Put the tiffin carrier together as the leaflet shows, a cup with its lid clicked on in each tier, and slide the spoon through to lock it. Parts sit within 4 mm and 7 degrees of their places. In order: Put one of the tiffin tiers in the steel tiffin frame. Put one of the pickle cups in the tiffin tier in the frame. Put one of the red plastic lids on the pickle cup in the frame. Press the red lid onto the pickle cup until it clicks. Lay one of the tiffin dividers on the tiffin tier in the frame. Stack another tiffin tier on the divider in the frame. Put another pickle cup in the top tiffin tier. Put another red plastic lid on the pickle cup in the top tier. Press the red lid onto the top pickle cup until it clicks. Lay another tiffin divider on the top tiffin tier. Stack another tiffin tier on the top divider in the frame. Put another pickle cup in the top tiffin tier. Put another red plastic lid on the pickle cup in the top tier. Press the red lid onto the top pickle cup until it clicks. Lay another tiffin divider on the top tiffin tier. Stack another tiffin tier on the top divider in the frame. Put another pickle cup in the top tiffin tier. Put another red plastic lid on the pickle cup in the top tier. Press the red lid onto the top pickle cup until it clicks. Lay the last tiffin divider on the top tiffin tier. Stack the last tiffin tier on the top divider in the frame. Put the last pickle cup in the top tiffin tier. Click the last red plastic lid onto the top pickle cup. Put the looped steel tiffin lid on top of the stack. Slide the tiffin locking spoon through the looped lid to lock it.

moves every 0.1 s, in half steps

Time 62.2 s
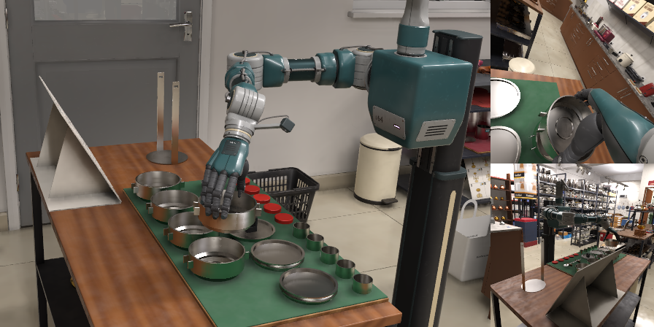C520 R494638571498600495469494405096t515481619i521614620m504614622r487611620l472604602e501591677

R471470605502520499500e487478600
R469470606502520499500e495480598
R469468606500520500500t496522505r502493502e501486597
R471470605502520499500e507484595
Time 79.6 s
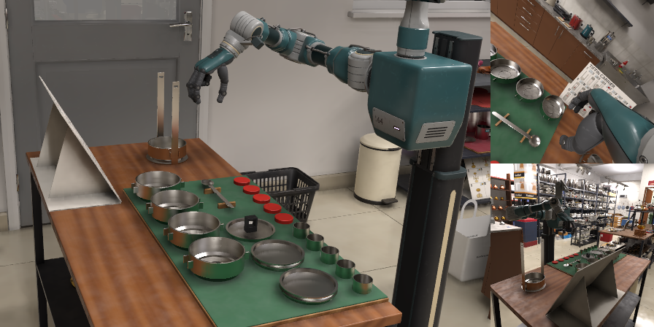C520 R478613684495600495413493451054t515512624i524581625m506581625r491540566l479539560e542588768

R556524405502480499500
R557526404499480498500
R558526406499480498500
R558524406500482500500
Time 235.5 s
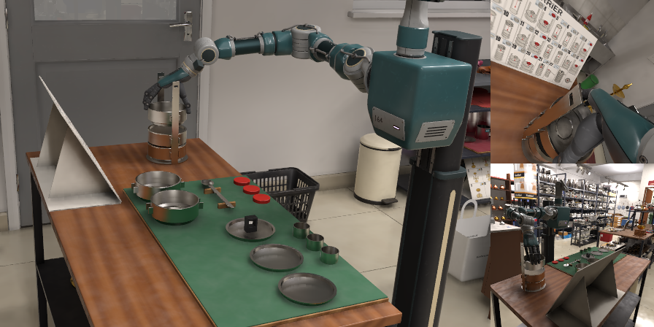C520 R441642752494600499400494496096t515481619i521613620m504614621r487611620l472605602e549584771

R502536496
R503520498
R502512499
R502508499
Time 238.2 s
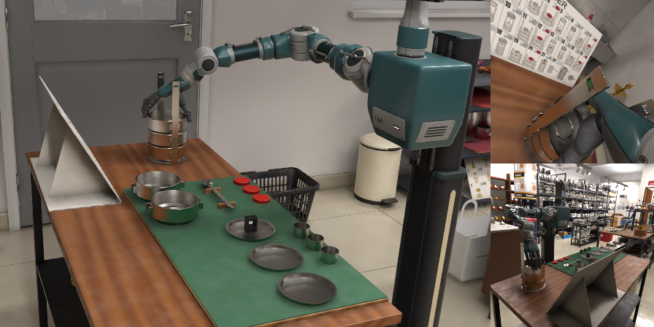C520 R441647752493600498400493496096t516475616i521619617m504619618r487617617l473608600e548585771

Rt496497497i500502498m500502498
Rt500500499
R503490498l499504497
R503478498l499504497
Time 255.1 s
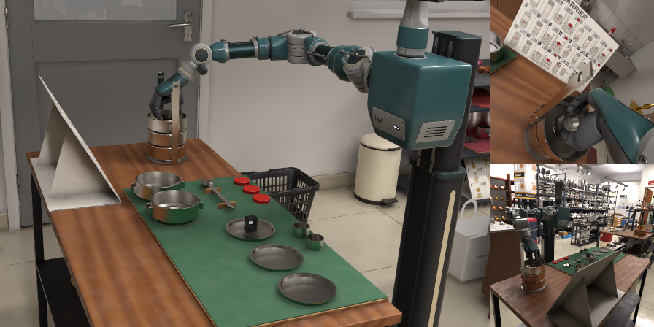C520 R441646753499600499404499471034t515522624i524571625m506573625r490542556l478542551e546588770

hold
hold
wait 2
R503504498
R503512498
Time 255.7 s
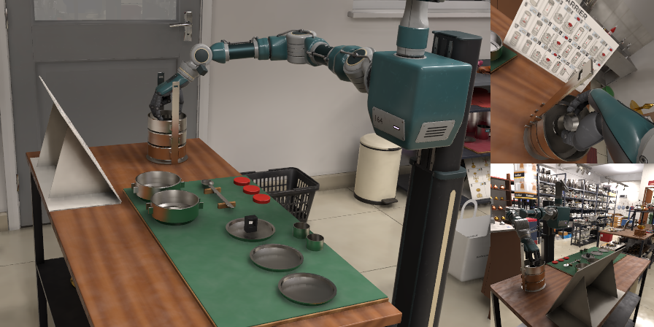C520 R441647754499600499404499471034t515522624i524571625m506573625r490542556l478542551e546588770

R503514498
R503512498
R503510498
R503510498t501512497i499494499m500493498r500501499
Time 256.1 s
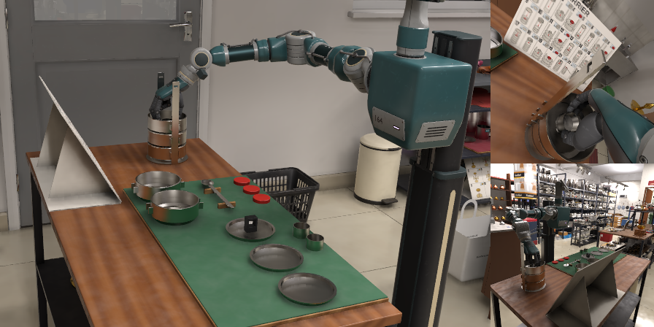C520 R441650754499600499404499471034t515522624i524571625m506573625r490542556l478542551e546589770

Rt500504500i500498500m500498500r500501500
Rt500499500i500501500m500501500r500499500
Rt500499500i500501500r500499500
R502500499t500499500i500502500m500502500
Rt500498500i500503500m500503500
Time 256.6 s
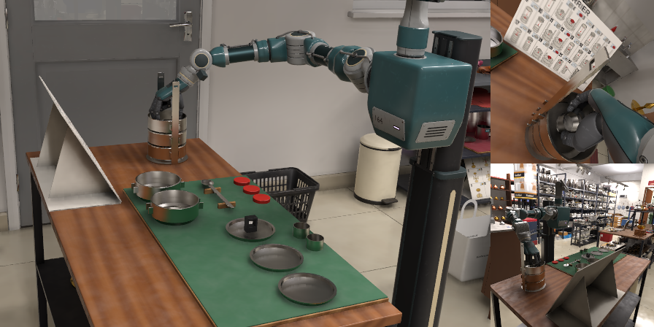C520 R441650754499600499404499471039t515520624i524573625m506574625r490542556l478542551e545589769

Rt500495500i500505500m500505500r500500501l500499501
Rm500503500r500498503l501498503
Ri500503500r500499506l501498505
Rl500500504
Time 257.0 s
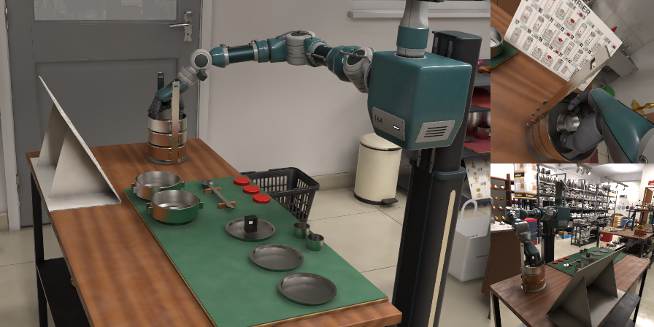C520 R441650754499600499404499471048t515515624i524578625m506578625r490540560l479539554e545589769

Rr500500503l500500502
Rr500500502l500500502
Rr500500502
Rr500500502l500500502
Rr500500502
R503494498r500500502l501500501
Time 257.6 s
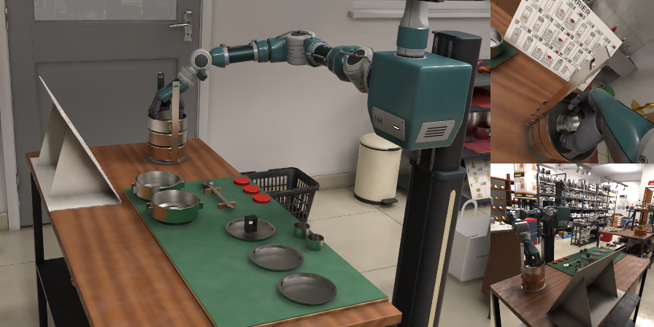C520 R441650754499600499404499471048t515515624i524578625m506578625r490540565l478539558e545589769

R503476498l501500501
R503450498
R502422499
R502400499
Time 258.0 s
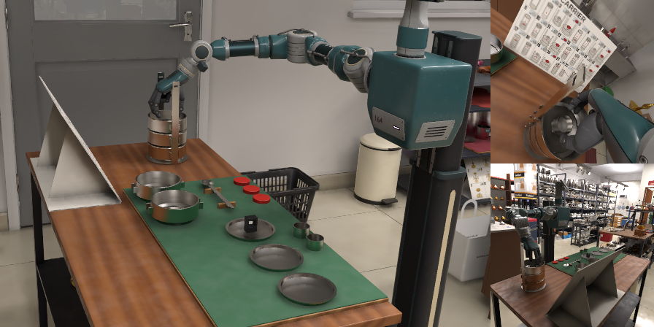C520 R441641754499600499404498471048t515515624i524578625m506578625r490540566l479539559e546588770

R502388499
R503386498
R505388497
R509396492502498499500t500497500i500503500m500503500
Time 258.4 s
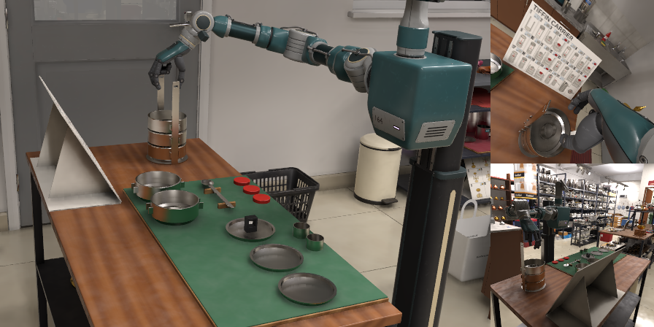C520 R441618753498600499404498471048t515515624i524579625m506578625r490540566l479539559e544588769

R523418475502492499500t500494500i500506500m500506500
R541444455500484500500
R559470435500476500500
R573490423500470500500
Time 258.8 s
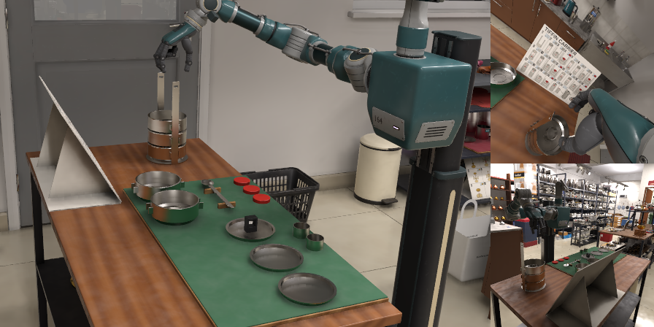C520 R449605745499600500408499460059t515510624i524584625m506584625r490540566l479539559e546586770

R578500415500468500500
R577502413500468500500
R576508412499468498500e538484513
R575518414499468498500
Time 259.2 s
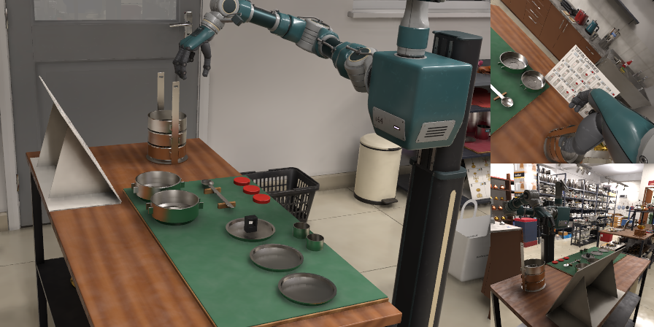C520 R465605728498600501420499440060t515509624i524584625m506584625r490540566l479539559e556580774

R574530417497470499500
R573538418497470499500
R572546421499472498500
R568554423499472498500
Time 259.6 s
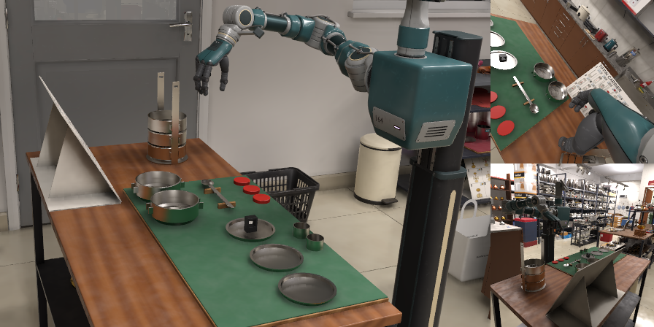C520 R480613711499600500434499425060t515509624i524584625m506584625r490540566l479539559e562577775

R566562427499472498500
R563564429499474498500
R563564429499474498500
R563564429497474499500
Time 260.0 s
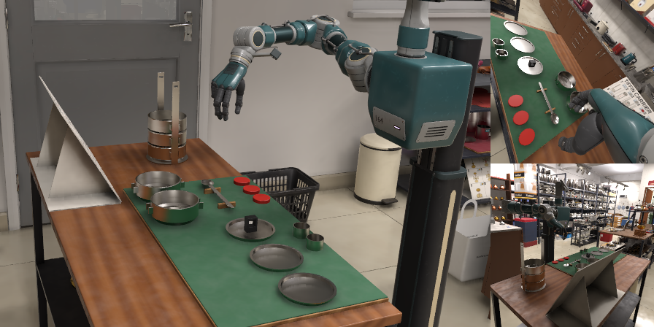C520 R493627696500600500450500413060t515509624i524584625m506584625r490540566l479539559e561577775

R563564429498474501500
R564564430500474500500
R563564429500474500500
R561564430500476500500
